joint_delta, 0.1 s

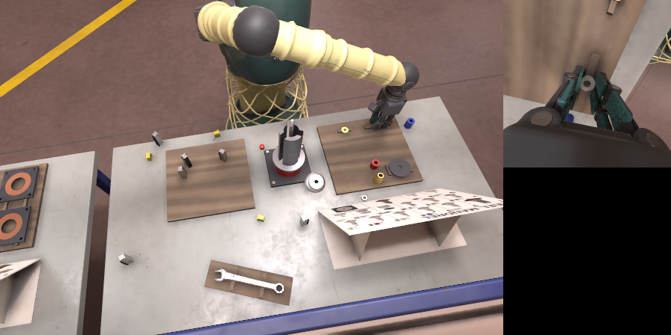R joints 124 -6 64 97 -56 -62 0, 569 291 40, 1 -1 -100, -100 7 -1, 23. Torso joints 507. Base. Camera 1122 -253 993, -45 4 -89, 22 97 -6

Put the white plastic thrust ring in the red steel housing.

R512517516502509478492497 T501
